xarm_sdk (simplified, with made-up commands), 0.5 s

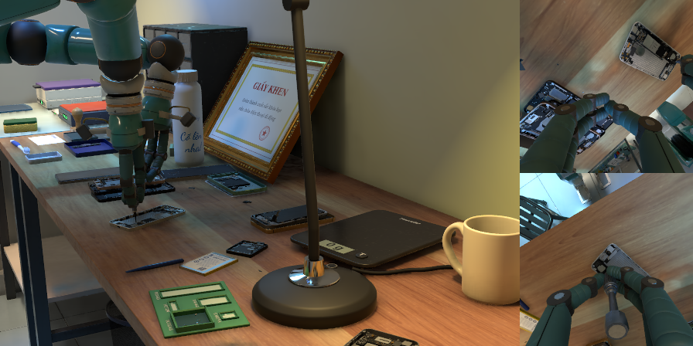R 495 -95 54, 1 0 -100, 40 92 0, 3, tips 0 -9 145, 12 8 146, -12 13 145. L 562 49 56, -29 -12 -95, -70 -65 29, 0, tips 0 6 145, 12 -4 146, -12 -3 146. Base. Camera 172 -1256 391, 43 87 -25, 90 -45 -2
right.set_servo_cartesian([494.9, -94.9, 54.0, 179.9, 0.6, 156.3])
right.set_gripper_position(20)
right.move_thumb(0.0, -9.4, 145.2)
right.move_index(11.5, 8.5, 145.7)
right.move_middle(-11.5, 12.8, 145.3)
left.set_servo_cartesian([562.2, 48.6, 56.3, 163.1, 6.1, -48.7])
left.set_gripper_position(0)
left.move_thumb(0.0, 5.7, 145.1)
left.move_index(11.5, -3.9, 146.2)
left.move_middle(-11.5, -3.2, 146.3)
base.move(0.0, 0.0, 0.0)

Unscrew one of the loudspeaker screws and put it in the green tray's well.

right.set_servo_cartesian([495.1, -96.2, 52.0, 180.1, 0.5, 156.3])
right.set_gripper_position(0)
right.move_thumb(0.0, 10.9, 134.6)
right.move_index(11.5, -1.5, 141.5)
right.move_middle(-11.5, -9.1, 135.0)
left.set_servo_cartesian([562.2, 48.6, 56.1, 163.1, 6.1, -48.7])
left.move_thumb(0.0, 3.9, 144.4)
left.move_index(11.5, -2.4, 145.4)
left.move_middle(-11.5, -1.6, 145.9)
base.move(0.2, 0.0, 0.0)
